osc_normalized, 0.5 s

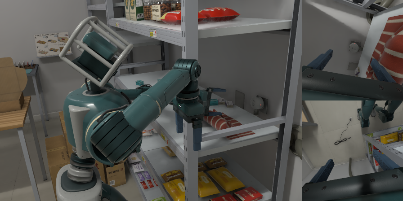R 254 -329 213, 0 0 -100, 0 100 0, 110. L 619 77 128, 99 -1 -17, -17 0 -99, 108. Base. Camera -51 -993 601, 27 90 -34, 95 -30 -6

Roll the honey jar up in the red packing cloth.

[0.000, 0.000, 0.000, 0.000, 0.000, 0.000, -1.00, 0.368, -0.004, 0.013, 0.000, 0.000, 0.000, -1.00, 0.000, 0.000, 0.000]
